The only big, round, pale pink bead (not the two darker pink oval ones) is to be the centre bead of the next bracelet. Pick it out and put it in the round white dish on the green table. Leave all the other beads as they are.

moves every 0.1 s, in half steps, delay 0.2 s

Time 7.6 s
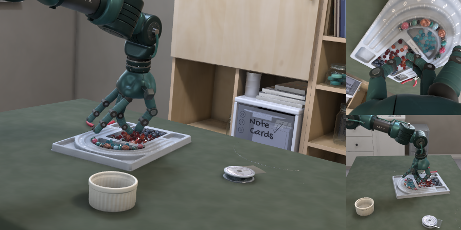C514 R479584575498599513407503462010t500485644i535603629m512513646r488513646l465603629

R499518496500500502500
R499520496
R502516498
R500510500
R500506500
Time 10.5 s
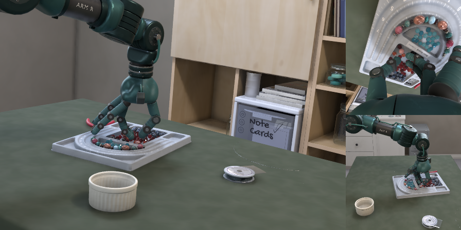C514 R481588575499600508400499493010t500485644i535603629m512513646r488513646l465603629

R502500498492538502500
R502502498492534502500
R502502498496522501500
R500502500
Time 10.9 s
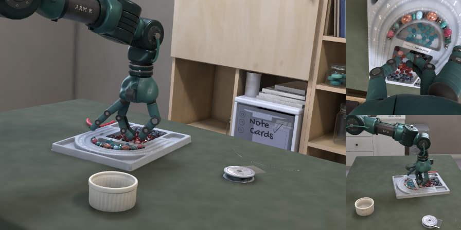C514 R481588574499600502403498522010t500485644i535603629m512513646r488513646l465603629

hold
hold
hold
R500496498500512502500
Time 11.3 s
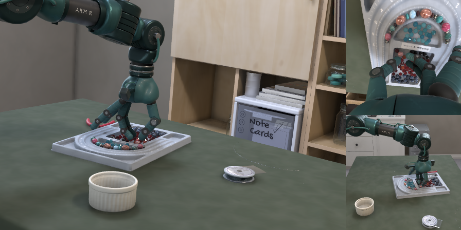C514 R481588574499600501404498529010t500485644i535603629m512513646r488513646l465603629

R499494496501524504500
R501494494501530506500
R499496494504532507500
R499500494504532507500
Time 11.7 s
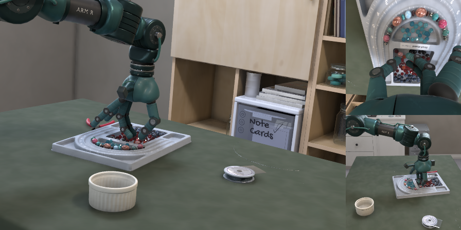C514 R481587574497600502408497539010t500485644i535603629m512513646r488513646l465603629

R499502496503528505500
R498506498501518504500
R500506498
R498504500
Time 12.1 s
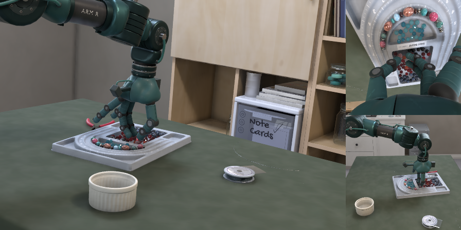C514 R481587573494600505418492557010t500485644i535603629m512513646r488513646l465603629

hold
R498500502
R498502502
hold
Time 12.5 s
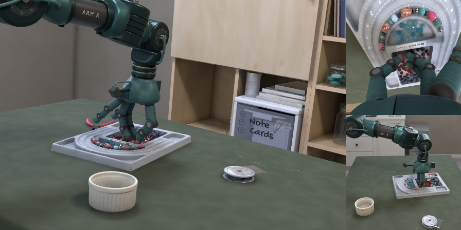C514 R480588573493600504419492559010t500485644i535603629m512513646r488513646l465603629

R496500501
hold
R498500502
R498500502
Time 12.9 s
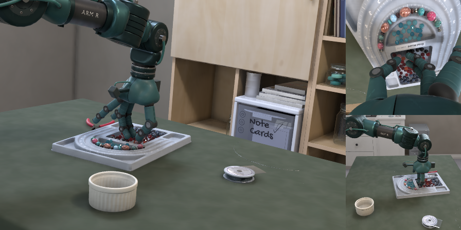C514 R480588573493600505419492559010t500485644i535603629m512513646r488513646l465603629

hold
R498500502
R498500502
R496500503
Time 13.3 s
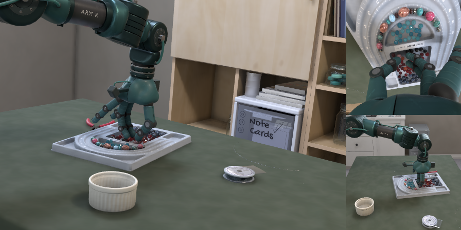C514 R480588573493600504419492559010t500485644i535603629m512513646r488513646l465603629

hold
R498500500
R498500500
hold
